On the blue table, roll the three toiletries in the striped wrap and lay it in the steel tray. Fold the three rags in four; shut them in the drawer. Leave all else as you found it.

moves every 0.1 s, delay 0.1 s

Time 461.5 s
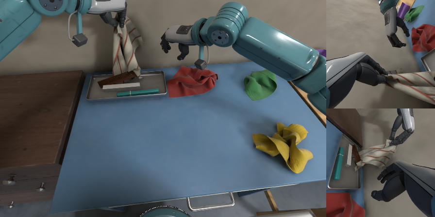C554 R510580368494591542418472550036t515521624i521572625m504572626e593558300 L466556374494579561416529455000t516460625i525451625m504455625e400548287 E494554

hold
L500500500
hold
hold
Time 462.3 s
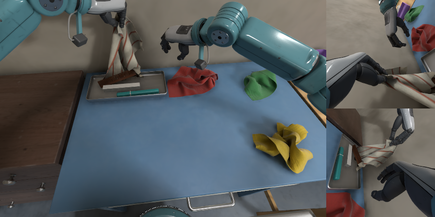C554 R509580368494591542418472550036t515521624i521572625m504572626e592558300 L466556374494579561416529455000t516460625i525451625m504455625e400548287 E494554

hold
hold
hold
hold
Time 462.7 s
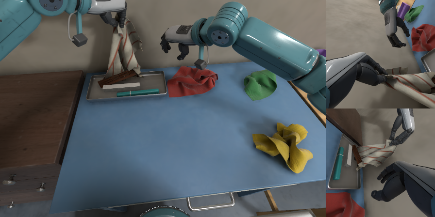C554 R509580368494591542418472550036t515521624i521572625m504572626e592558300 L466556374494579561416529455000t516460625i525451625m504455625e400548287 E494554

hold
R494502497500502501500t500504500i500496500m500496499
R487504494500505503500i500498500m500498499
R479507490500508506500t500501500m500498500
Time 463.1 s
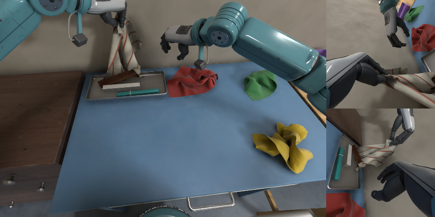C554 R509580368494591542419471551034t515522624i521571625m504571625e592558300 L466556374494579561416529455000t516460625i525451625m504455625e400548287 E494554

R474509487501510507500t500501500i500499500
R472510485501510507500t501508498i500495499m500497499
R471509485501511508500t500501500i501500500m500499500
R471509486501511508500t500506499i500497500m500498500
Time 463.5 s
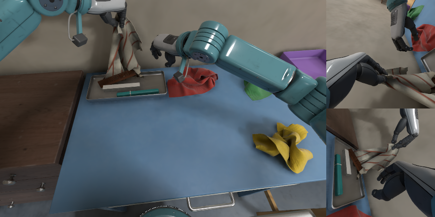C554 R498584363492590543429464561028t515526624i521568625m504569625e585566300 L466556374494579561416529455000t516460625i525451625m504455625e400548287 E494554

R471509487501511507500t499497501i500501501m500500501
R470509491500510507500t500503500i500498500m500499500
R469508495500509508500t500497501i500501500m500501500
R468507499499509509500i500501500e468511497
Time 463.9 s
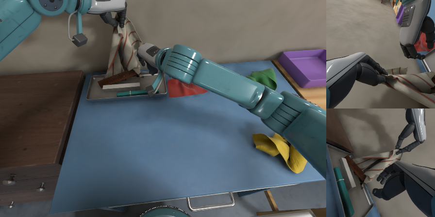C554 R486587358488588545444457571025t515528624i521567625m504568625e573575299 L466556374494579561416529454000t516460625i525451625m504455625e400548287 E494554

R468506501499508509500
R468506501499508508500
R468507500499508508500t500499500
R468506501500509509500
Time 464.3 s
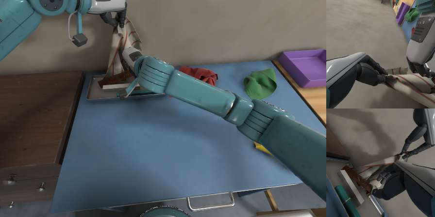C554 R472590358483587546460452578027t515526624i521568625m504569625e558580297 L466556374494579561416529454000t516460625i525451625m504455625e400548287 E494554

R470506502499508509500e469499496
R478508505499506506500e481492502
R487509510500503504500e491489506
R494511512500501503500e497489507
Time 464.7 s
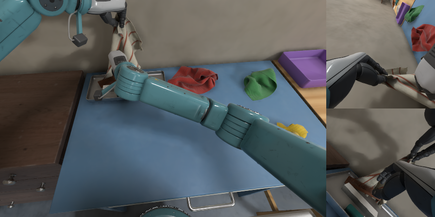C554 R460593359478586547474449582028t515525624i521568625m504569625e546580296 L466556374494579561416529454000t516460625i525451625m504455625e400548287 E494554

R497511513e499489507
R498510514500500502500e499489507
R498511513499500502500e498489506
R498510510499501502500e498491505
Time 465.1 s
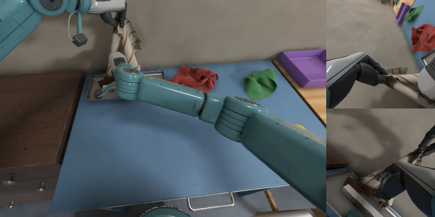C554 R457597365476585547477448582028t515525624i521568625m504569625e544575299 L466556374494579561416529455000t516460625i525451625m504455625e400548287 E494554

R499508507e498494503
R500509505e499497502
R500508505e499496501
R500508504e499497501
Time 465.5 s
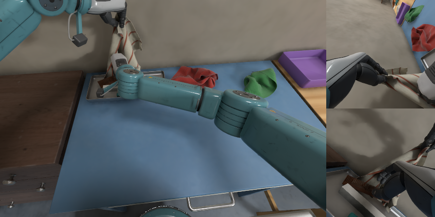C554 R457601368475585547479448583028t515525624i521568625m504569625e544572300 L466556374494579561416529455000t516460625i525451625m504455625e400548287 E494554

R500508503e499497501
R500509503e499497501
R500508504e498496501
R500506503e498496502
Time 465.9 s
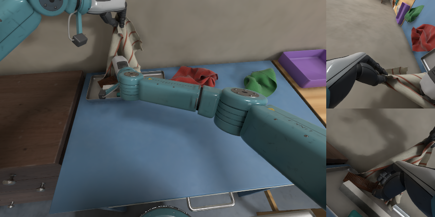C554 R457605370475585547479448583028t515525624i521568625m504569625e543571300 L466556374494579561416529455000t516460625i525451625m504455625e400548287 E494554

R500504502e499496502
R500503501
hold
hold
